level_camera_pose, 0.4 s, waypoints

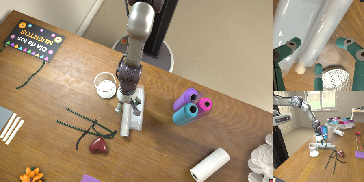R 12 744 196, -5 98 -19, -99 -3 10, 63, tips 0 -39 123, 33 19 123, -33 19 123. Camera 774, 8 94 32, 100 -8 0
R503686299495598481401497510063t500500500i500500500m500500500

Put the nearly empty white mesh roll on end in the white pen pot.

R503688299495598481401497510063t500501500i500501500
